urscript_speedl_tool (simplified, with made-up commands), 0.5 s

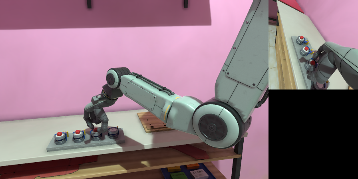R -165 328 677, -2 100 2, -75 -3 66, 15, tips 22 33 128, 23 80 131, 8 53 88, -13 48 78. Base. Camera 378, -1 23 97, 100 4 0

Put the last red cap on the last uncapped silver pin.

speedl(in_tool([-0.150, -0.006, -0.053, 0.01, 0.00, 0.40]), a=5)
rq_move(223)
set_thumb([0.000, 0.000, 0.000])
set_index([0.000, 0.000, 0.000])
set_middle([-0.002, 0.000, 0.002])
set_ring([0.000, 0.000, 0.003])
set_base([0.000, 0.000, 0.000])
